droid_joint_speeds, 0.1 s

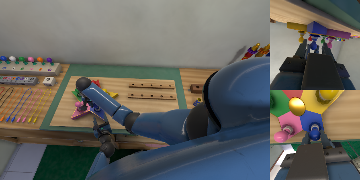R joints -26 28 79 0 -107 51, 542 13 895, 0 0 -100, -41 -91 0, 37. L joints -46 -17 99 109 41 81, 459 21 862, 95 -9 -31, 10 100 0, 54. Torso joints 701. Base. Camera 93 -34 1617, 49 -27 -83, -48 -88 0

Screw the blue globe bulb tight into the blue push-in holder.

[0.00, -0.02, 0.03, -0.01, 0.03, 2.10, 0.71, 0.00, 0.00, 0.00, 0.00, 0.00, 0.00, 0.42, 0.000, 0.000, 0.000, 0.00]
